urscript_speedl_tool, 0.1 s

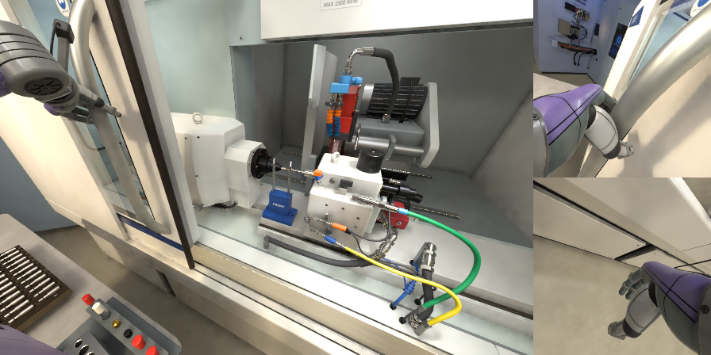R 370 819 -133, -16 88 -45, 77 40 49, 52, tips 15 13 125, 21 80 125, 4 80 125, -12 81 122. L -413 88 476, 13 57 81, 99 0 -16, 36, tips 13 -18 124, 21 -69 126, 4 -69 125, -12 -69 122. Base. Head 15 31. Camera 1456, 0 51 86, 100 0 0

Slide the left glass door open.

speedl(in_tool([0.000, 0.000, 0.000, 0.00, 0.00, 0.00]), a=5) # right
rq_move(118) # right
set_thumb([0.000, 0.000, 0.000]) # right
set_index([0.000, 0.000, 0.000]) # right
set_middle([0.000, 0.000, 0.000]) # right
set_ring([0.000, 0.000, 0.000]) # right
speedl(in_tool([-0.001, -0.220, 0.084, 0.41, -0.03, -0.26]), a=5) # left
rq_move(204) # left
set_thumb([0.018, -0.011, -0.002]) # left
set_index([0.000, 0.000, 0.000]) # left
set_middle([0.000, 0.000, 0.000]) # left
set_ring([0.000, 0.000, 0.000]) # left
set_base([0.000, 0.000, 0.00])
set_head([0.00, 0.00])
